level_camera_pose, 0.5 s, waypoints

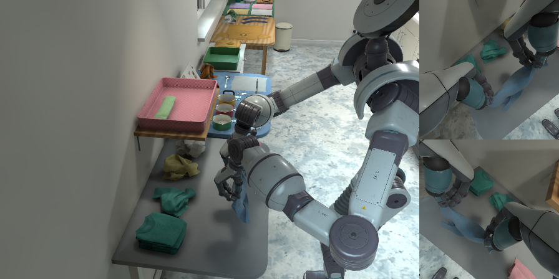R 114 934 1176, 36 93 -5, -93 36 -3, 0, tips 21 46 154, 30 67 156, 6 64 155. L 91 937 1018, 36 93 -6, 88 -36 -30, 0, tips 21 -54 153, 30 -71 154, 6 -63 154. Base. Camera 1892, -1 56 83, 100 1 0
R529733544536593495407536497000t500500500i500500500m500500500 L523734505536593494588464470000t500500500i500500500m500500500 B500500500

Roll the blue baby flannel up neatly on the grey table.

R512737546523597497403523497000t501512496i499492496m500496498 L507738507523597496592477470000t501495498i500505498m500501499
